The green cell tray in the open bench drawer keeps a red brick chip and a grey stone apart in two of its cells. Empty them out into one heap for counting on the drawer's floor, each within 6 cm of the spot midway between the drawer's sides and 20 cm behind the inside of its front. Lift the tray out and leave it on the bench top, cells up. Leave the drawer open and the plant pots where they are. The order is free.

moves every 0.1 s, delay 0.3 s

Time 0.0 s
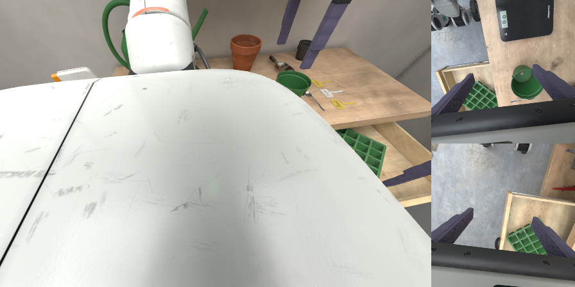C555 R589570259500600500482500598128e580514186 L550547358500600500482500598128e476490358 E580556

hold
E490496
E466487
E433475
E402463
E382455
E379454
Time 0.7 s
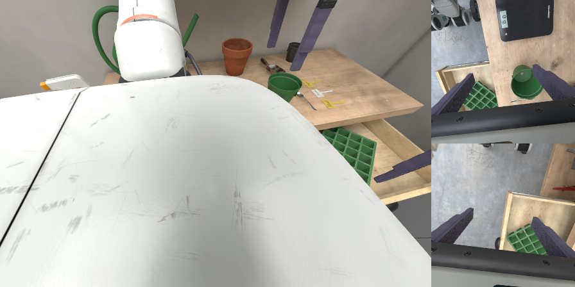C553 R586571266500600500474500597128e583515192 L540547361500600500474500597128e466491355 E576554

E393460
E423471
hold
hold
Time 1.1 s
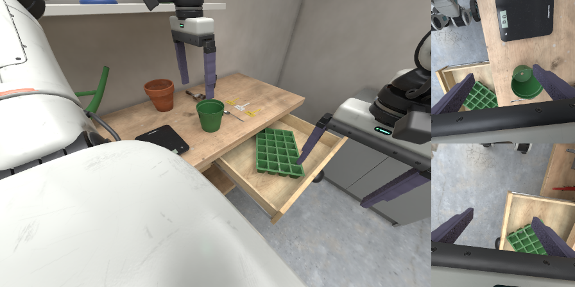C542 R561574301500600500432500573128e593518234 L475550363500600500432500573128e413494322 E547543

hold
L500500500
hold
hold
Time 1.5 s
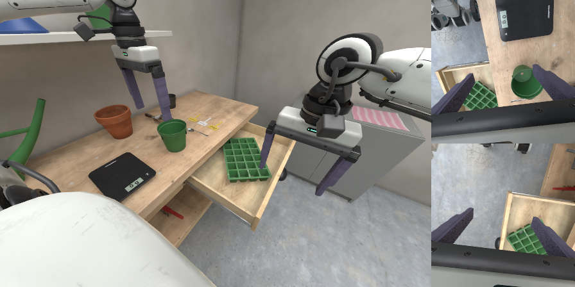C538 R546576311500600500418500558128e591520252 L449552355500600500418500558128e397495302 E536539

hold
R504498495 L504504498500498496460
R510496489501500502500 L509509495500496490460
R517492481502500503500 L516516492500494483460
R524489473503500504500 L525521491499491478500
R528487469503500505500 L534525492495489476460e478554503
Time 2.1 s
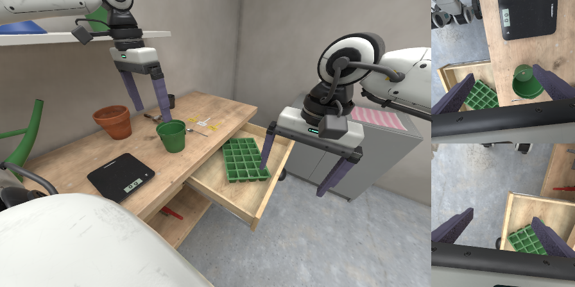C538 R547575309500600500418500558128e592519252 L450553354505600500417504556128e395497302 E535539

R530487467503500505500 L542527492492490476460e487539501
R531487466503500505500 L545526495490490479460e495524503
R532486465502500505500 L545525497488490483478
R531487466502500505500 L546524499488489487500
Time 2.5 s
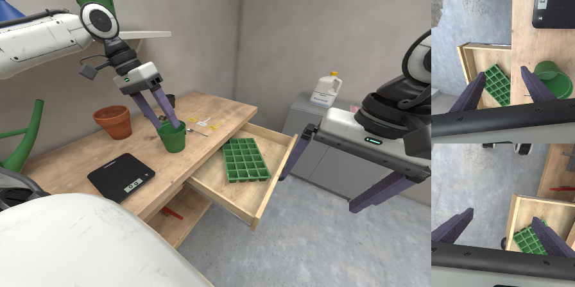C538 R558570298493600506419491557128e605520238 L463563350538593499417535543067e384517302 E535539

R528488470502500504500 L545524501488489491500
R520491477501500503500 L544522501489487497500e528571532
R512494486500500502500 L543521503490485504500e539565533
R507498494 L543520504493484511500
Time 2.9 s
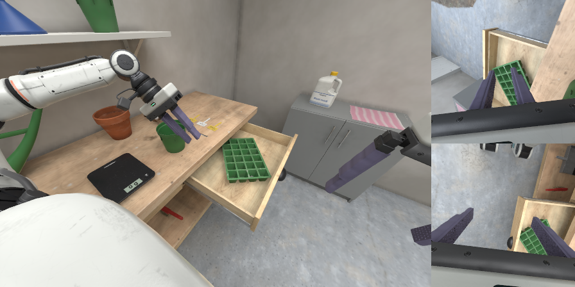C538 R571564283485598511420482557128e617523218 L483574349559580492423559521034e385529307 E535539

R503499498 L542521504496483517500
L539524506500482522500
L536527508505481526500
L531530511511483527500e573499521
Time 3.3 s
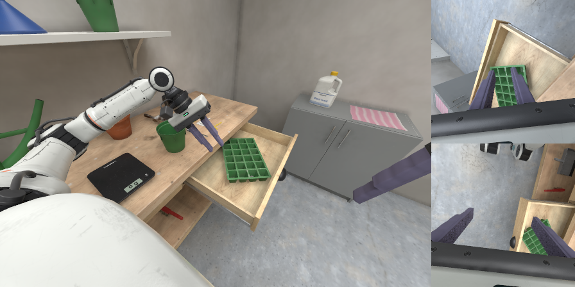C538 R576562277483598512420479557128e620524208 L502584350553585493415553495034e402556322 E535539

L526532515515486526500e565486515
L519536520520489523500e555485508
L514539525523493520500e548497500
L510540527524499516500e536506496
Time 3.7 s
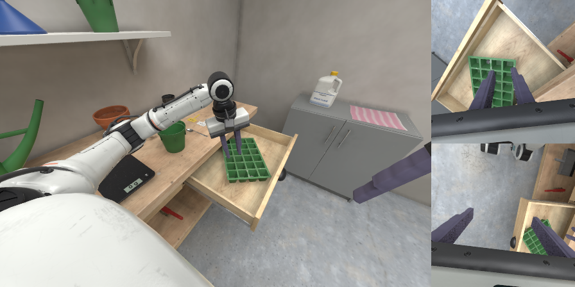C538 R576562278483598512420480557128e620524208 L518596354516598512405519475034e435560335 E535539

L507541529523504512500
L504541530521508508500
L501540530519510505500
L500536528515511503500
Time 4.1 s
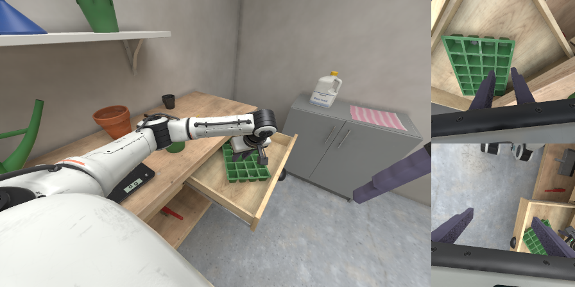C538 R576562277483598512420480557128e620524208 L524612366487588546404501471034e457557336 E535539

L499531523511511502500
L498524516508509501500
L497517511505506500500
L497509506502503500500
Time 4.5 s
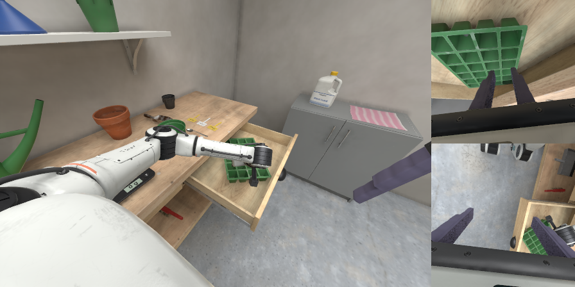C538 R576562278483598512420480557128e620524208 L526627378489572569401499485034e460564333 E535539

L498504502
hold
hold
hold
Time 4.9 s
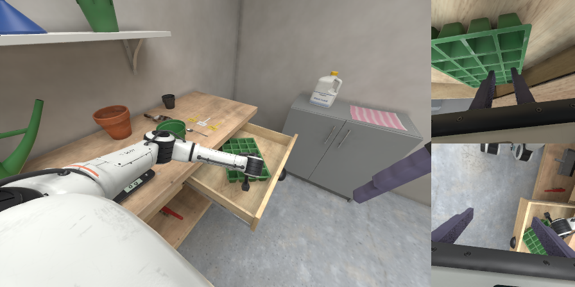C538 R576562278483598512420480557128e620524208 L525633382494567574400500492034e457567332 E535539

hold
L500506501
L500513502
L500519502
L500522503
L499520503
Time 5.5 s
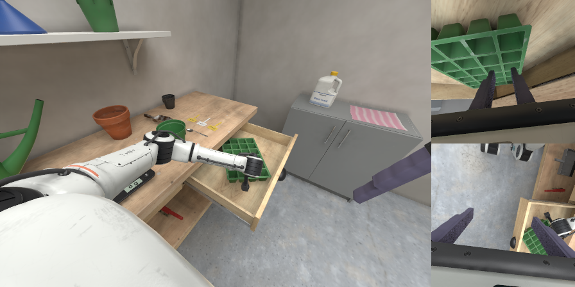C538 R576562278483598512420480557128e620524208 L525634383494567574400500492034e457568332 E535539

L500515502
L500508501
L500502500
hold
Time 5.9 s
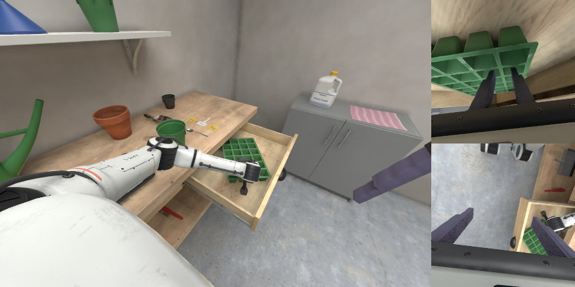C538 R576562278483598512420480557128e620524208 L525643384494567574400500492034e459572330 E535539

hold
L500500500500500500466
hold
hold
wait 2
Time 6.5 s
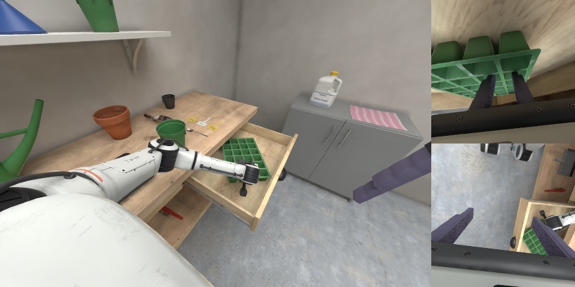C538 R576562278483598512420480557128e620524208 L525645384494567574400500492034e459573330 E535539

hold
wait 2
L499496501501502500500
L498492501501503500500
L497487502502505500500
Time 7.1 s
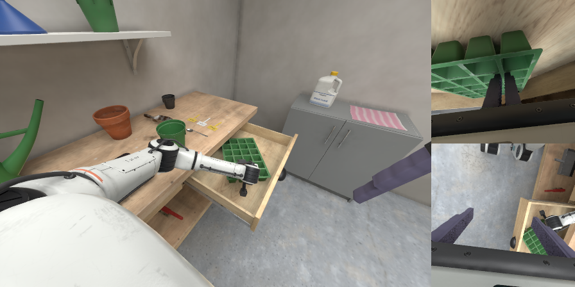C538 R576562278483598512420480557128e620524208 L525645384494567574400500492007e459573330 E535539

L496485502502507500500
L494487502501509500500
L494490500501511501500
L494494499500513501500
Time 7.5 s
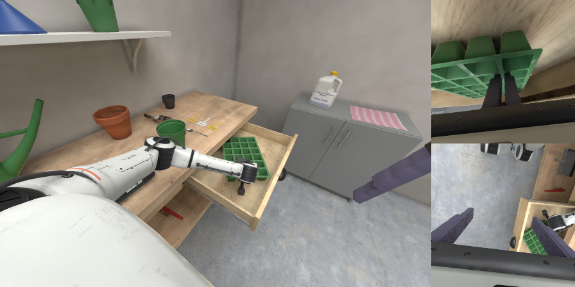C538 R576562277483598512420480557128e620524208 L525642384498566575400500497007e455571331 E535539

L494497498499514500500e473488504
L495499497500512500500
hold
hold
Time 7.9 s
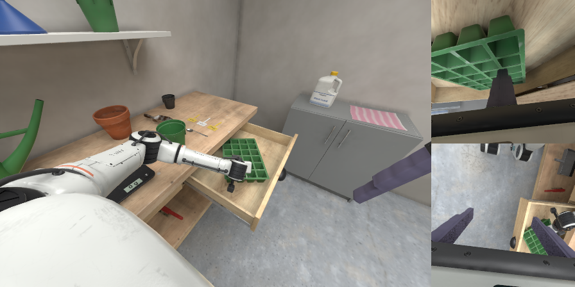C538 R576562278483598512420479557128e620524208 L522637385510565575401499514000e445568333 E535539

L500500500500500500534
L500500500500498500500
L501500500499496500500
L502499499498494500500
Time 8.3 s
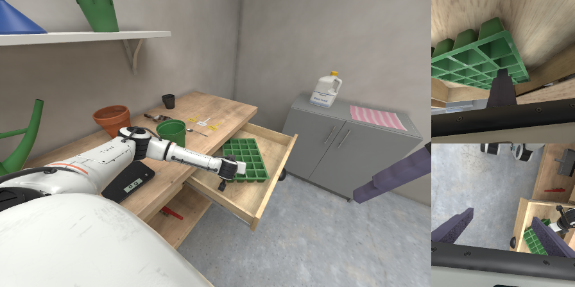C538 R576562278483598512420479557128e620524208 L521637384518565574403499525000e439565334 E535539

L502499499498493500500
L502499500498493500500
L502499499498493500500
L502499499499492500500
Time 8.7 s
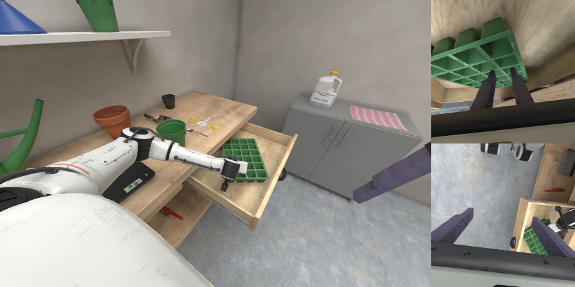C538 R576562278483598512420480557128e620524208 L521637384514566574402499519034e441566334 E535539

L503499499499492500500
L502500499498493500500
L502502499498494499500
L502510501499496500500
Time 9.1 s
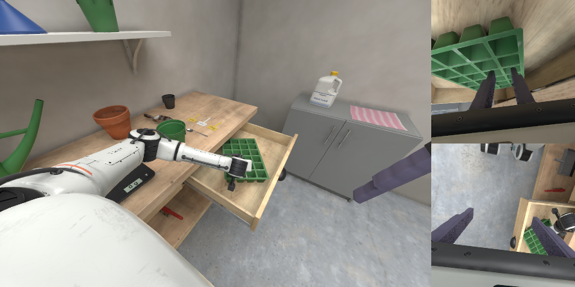C538 R576562278483598512420480557128e620524208 L522636383506568573400500508034e447567333 E535539

L501518502
L502520502
L501516502e505505497
L501510500e503501499
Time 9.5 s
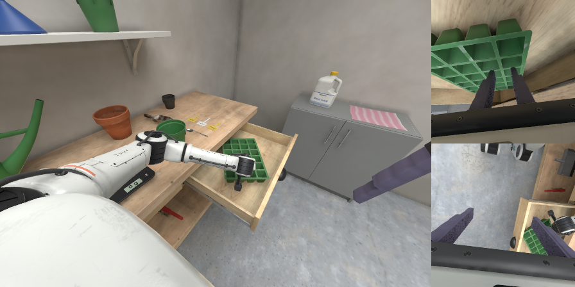C538 R576562278483598512420480557128e620524208 L523638383499570572400500499034e452569333 E535539

hold
L500500500
hold
L500500500500500500466
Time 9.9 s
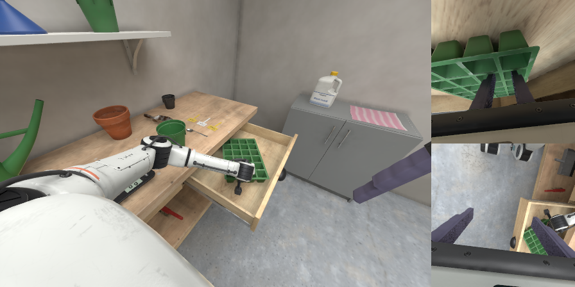C538 R576562278483598512420480557128e620524208 L523645384499570572400499499034e454571331 E535539

L500500500
hold
hold
hold
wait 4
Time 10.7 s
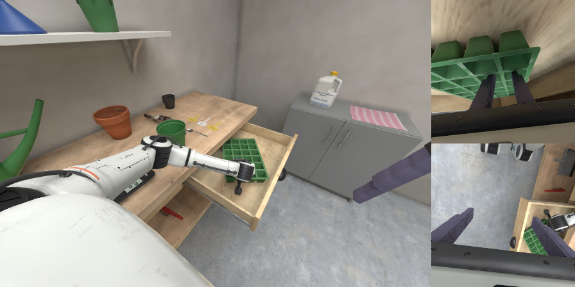C538 R576562278483598512420480557128e620524208 L523645384499570572400500499026e454571331 E535539

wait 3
L500496501501501500500
L499493501501503500500
L498489502502505500500
L497487503503507500500
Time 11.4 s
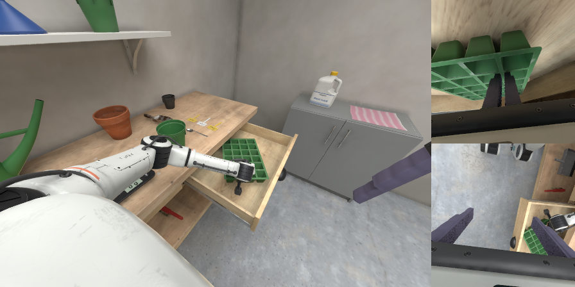C538 R576562278483598512420480557128e620524208 L523645384499570572400500499007e454571331 E535539

L497488502503509500500
L496491501502511500500
L496494500501513501500
L496497499500514502500
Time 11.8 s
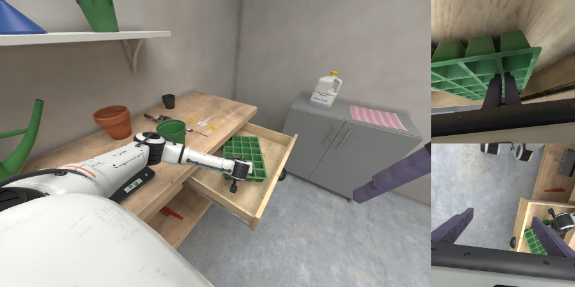C538 R576562278483598512420480557128e620524208 L522640385506567574400499508007e449569332 E535539

L497497496499514502500
L499494494498514502500e481487502
L501491492497512503500e485484503
L501488491496511504500e489484503
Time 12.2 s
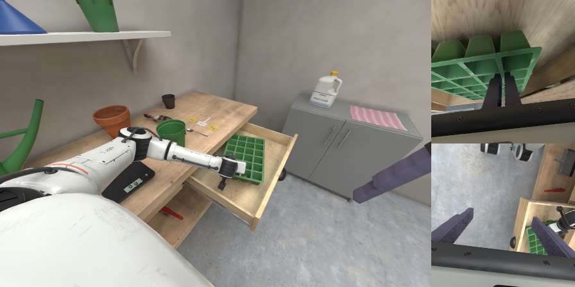C538 R576562278483598512420479557128e620524208 L521638384519567571404497529007e439565333 E535539

L501488492497508504500
L501490495498504504500
L501494497
hold
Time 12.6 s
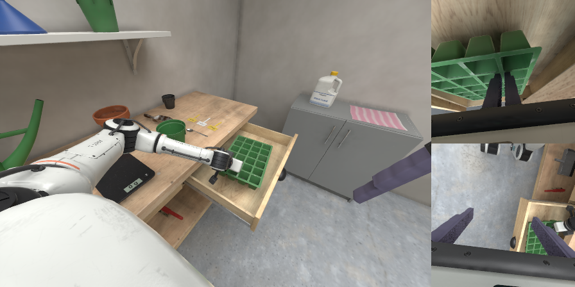C538 R576562277483598512420480557128e620524208 L521634381528572563412494546007e432559334 E535539

hold
hold
L501495498499501502500
L502488495499502506500
L504478491499502510500
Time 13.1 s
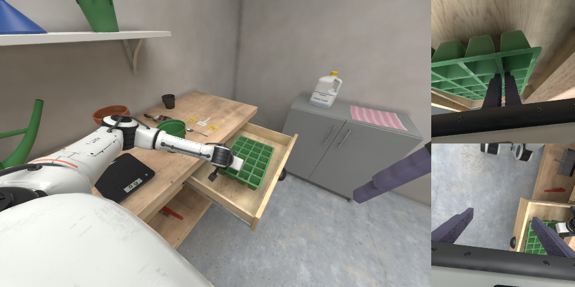C538 R576562278483598512420480557128e620524208 L521632379527574562413492548007e432557335 E535539

L505472488500502514500
L506469487501502517500e530480507
L506469486502501517500
L505471486504500517500
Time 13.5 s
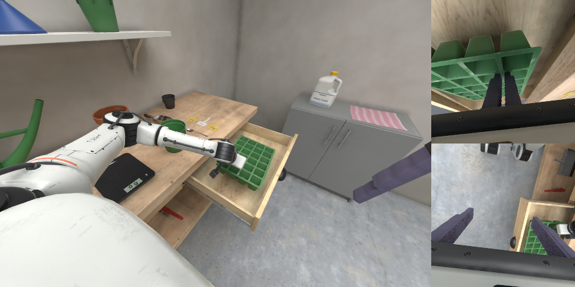C538 R576562278483598512420480557128e620524208 L522626377522577560415485550007e435554336 E535539

L504473487505501516500
L504476488506502516500
L504480489507503516500
L505483490507504515500
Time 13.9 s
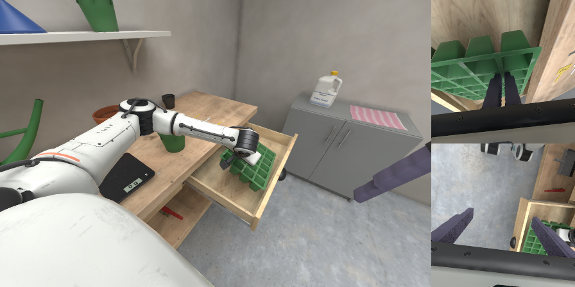C538 R576561278483598512420480557128e620524208 L524613371503579562423462551007e449546339 E535539

L505486491507504515500
L505489494508505515500e528490493
L505492497508505515500e527488492
L505493501508505514500e525493492
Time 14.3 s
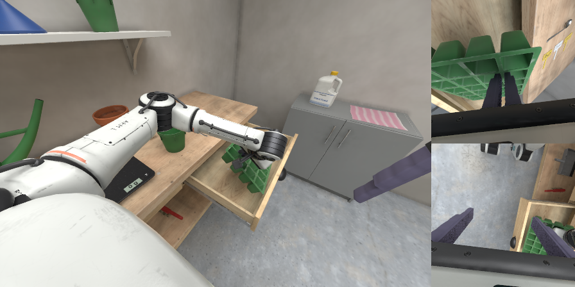C538 R576561278483598512420480557128e620524208 L526604366487571569437440550007e463541337 E535539

L504495504508505514500e521497492
L502496507508506514500e519499492
L502497509508506514500
L500497512508505514500
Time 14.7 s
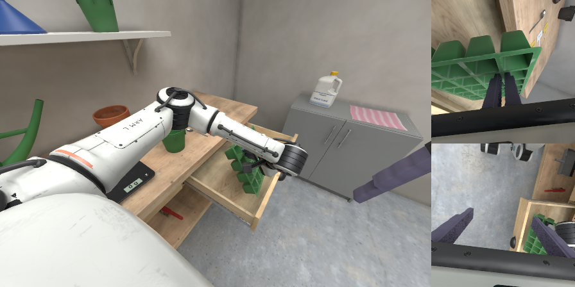C538 R576562278483598512420480557128e620524208 L528600365477558578457422545007e475538334 E535539

L498497514508505514500
L495497515508506515500
L493497515507506515500
L491497514507505514500
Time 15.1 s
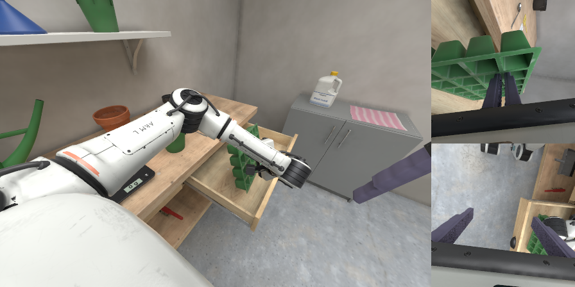C538 R576562277483598512420480557128e620524208 L529599369473542586479410538007e482538331 E535539

L490496513506504514500
L489496510505504514500
L489496507505504513500e500497501
L490497503504504512500e500496499
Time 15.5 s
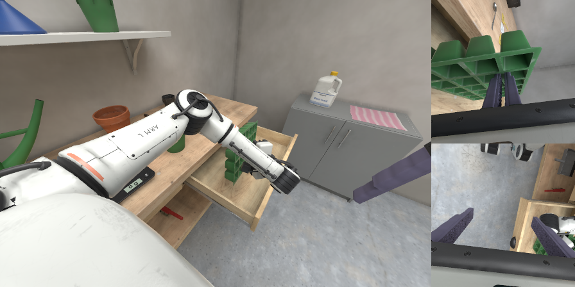C538 R576562278483598512420480557128e620524208 L526597375473526593504404528007e484538330 E535539

L494497501503503511500e503495498
L499497500502502511500e505497497
L504496500502501511500
L508497500502501511500
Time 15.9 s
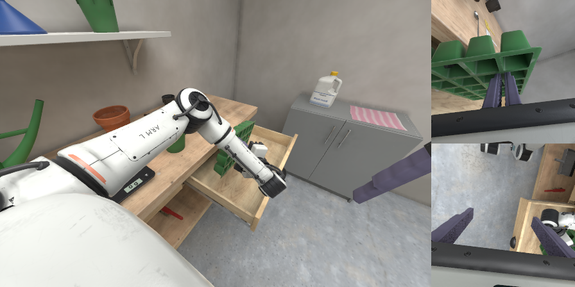C538 R576562278483598512420480557128e620524208 L521596378475514596525405520007e484537330 E535539

L510499500503501511500
L512500499503500511500
L513501499502499511500
L514502498502499511500
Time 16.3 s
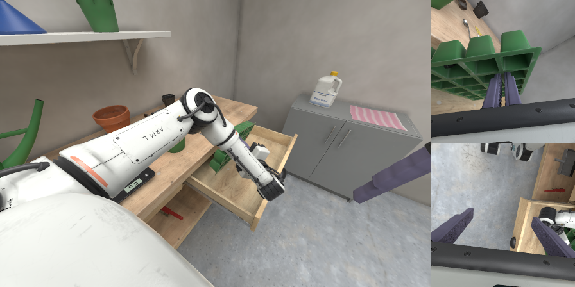C538 R576562278483598512420480557128e620524208 L523594379475507597541411517007e488537328 E535539

L514502498502498511500
L513503496501498512500
L513503495501498512500
L514503494500498511500
